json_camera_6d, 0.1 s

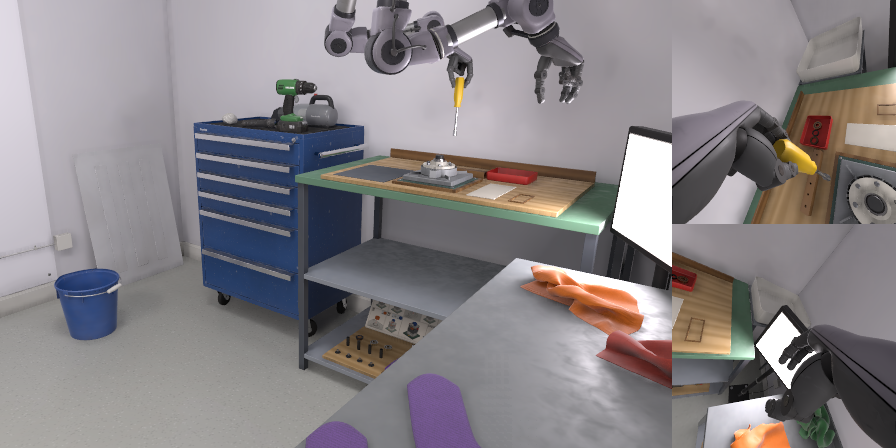R 510 -296 1242, -1 96 29, 95 -8 31, 53, tips 15 13 124, 24 80 125, 5 80 125, -11 40 66, -27 38 59. L 425 -483 1833, -1 96 29, -99 3 -15, 18, tips 16 -29 124, 22 -65 125, 5 -59 125, -12 -43 55, -28 -40 51. Base. Camera 1243, 1 -96 -29
{"right": {"position": [0.510, -0.296, 1.242], "rotation": [-0.323, -0.276, 0.905, 0.946, -0.083, 0.313], "gripper": 0.053, "thumb": [0.015, 0.013, 0.124], "index": [0.024, 0.080, 0.125], "middle": [0.005, 0.080, 0.125], "ring": [-0.011, 0.040, 0.066], "little": [-0.027, 0.038, 0.059]}, "left": {"position": [0.425, -0.483, 1.833], "rotation": [0.153, 0.287, -0.946, -0.988, 0.030, -0.151], "gripper": 0.018, "thumb": [0.016, -0.029, 0.124], "index": [0.022, -0.065, 0.125], "middle": [0.005, -0.059, 0.125], "ring": [-0.012, -0.043, 0.055], "little": [-0.028, -0.040, 0.051]}, "base": [0.000, 0.000, 0.000]}

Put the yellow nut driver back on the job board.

{"right": {"position": [0.509, -0.296, 1.241], "rotation": [-0.323, -0.274, 0.906, 0.946, -0.082, 0.313], "gripper": 0.053, "thumb": [0.015, 0.012, 0.124], "index": [0.024, 0.081, 0.125], "middle": [0.005, 0.080, 0.125], "ring": [-0.012, 0.040, 0.066], "little": [-0.027, 0.037, 0.059]}, "left": {"position": [0.424, -0.483, 1.833], "rotation": [0.153, 0.286, -0.946, -0.988, 0.029, -0.151], "gripper": 0.003, "thumb": [0.021, -0.064, 0.109], "index": [0.020, -0.040, 0.114], "middle": [0.005, -0.048, 0.119], "ring": [-0.012, -0.042, 0.056], "little": [-0.027, -0.040, 0.051]}, "base": [0.032, 0.037, 0.000]}
